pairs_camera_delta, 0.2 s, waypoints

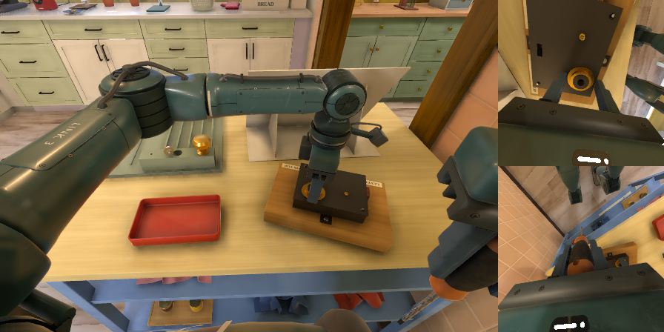R 190 89 205, 0 75 66, -93 -24 28, 33. L 141 43 511, 0 74 67, -30 64 -71, 54. Base. Head 19 42. Camera 470, 0 -74 -67

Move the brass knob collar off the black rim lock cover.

R: position x=+0 y=+0 z=+0 rotation rx=+0.0 ry=+0.2 rz=+0.2 grip=-33 | L: position x=+0 y=+0 z=+0 rotation rx=+0.5 ry=+0.3 rz=-0.4 grip=-39 | base forward=+0 left=+0 turn_left=+0.0 | head pan=-0.1 tilt=+0.0
